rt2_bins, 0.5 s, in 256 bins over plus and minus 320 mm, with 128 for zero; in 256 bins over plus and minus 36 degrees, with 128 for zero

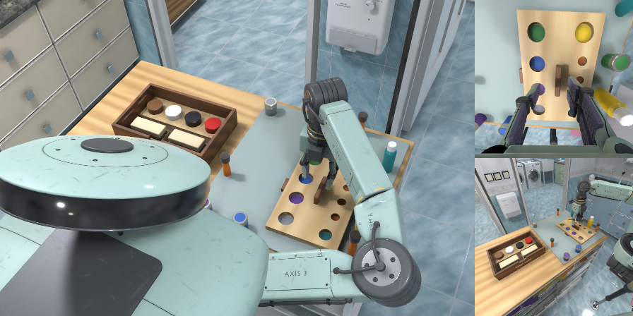R 603 -105 97, 0 1 -100, 7 -100 -1, 48. Base. Camera -87 -342 997, 55 36 -75, 48 -88 -8

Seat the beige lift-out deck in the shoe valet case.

0 128 125 127 127 128 123 152 128 128 128
